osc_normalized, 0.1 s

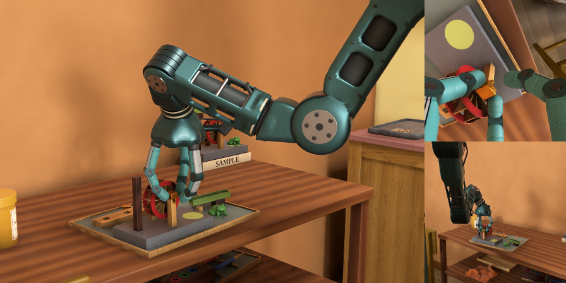R 416 267 94, 3 3 -100, -75 66 0, 25, tips 0 -22 152, 17 10 152, -19 11 153. Camera -563 690 412, 87 -44 -21, -45 -89 0

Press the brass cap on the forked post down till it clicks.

[0.000, 0.000, 0.024, 0.000, 0.000, 0.000, 0.64, 0.000, 0.000, 0.000, 0.000, 0.000, 0.000, 0.000, 0.000, 0.000]
